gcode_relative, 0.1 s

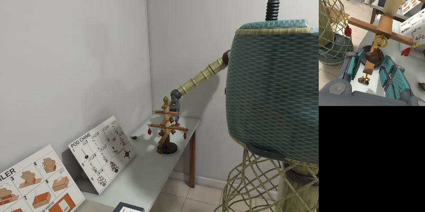R 624 -381 167, -16 79 -59, 98 18 -2, 50. Base. Camera 49 1016 803, 41 -85 -33, -91 -42 -4

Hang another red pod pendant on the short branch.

G91 G1 X2.1 Y-11.1 Z7.0 A-0.4 B0.3 C0.0 S50.3
